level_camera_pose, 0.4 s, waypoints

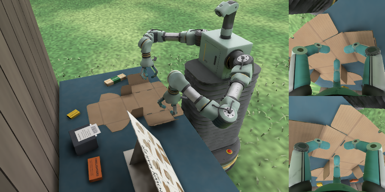R 1 786 1235, 6 98 -21, 32 -22 -92, 40, tips 0 -27 133, 24 14 132, -24 14 133. L 116 786 903, -8 98 20, 32 22 -92, 40, tips 0 28 133, 24 -14 132, -24 -14 132. Base. Camera 853, -2 61 79, 100 3 0
R500697559506598479532478408040t500500500i500500500m500500500 L529696476492598520532522408040t500500500i500500500m500500500 B500500500

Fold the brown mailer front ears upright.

R513710565507598480532479407040t500500499 L542710479493598520532521408040
